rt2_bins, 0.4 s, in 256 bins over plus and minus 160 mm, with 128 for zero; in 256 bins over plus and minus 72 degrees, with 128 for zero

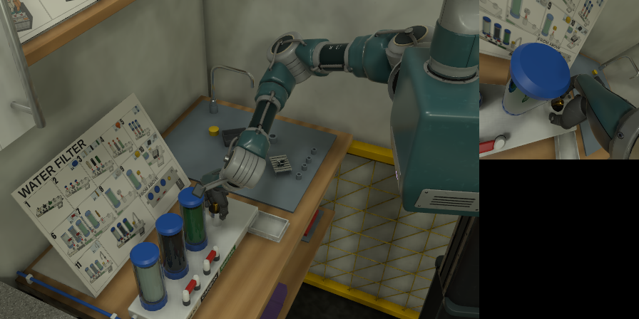R 460 -154 82, 0 0 -100, 66 -75 0, 42, tips 15 19 124, 24 76 126, 7 76 126, -10 41 62, -22 40 56. Base. Camera 283 708 962, 10 -76 -64, -99 -12 -2

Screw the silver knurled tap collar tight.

0 129 127 128 128 128 204 143 128 128 128 128 128 128 128 128 128 128 128 129 128 127 130 128 128 128
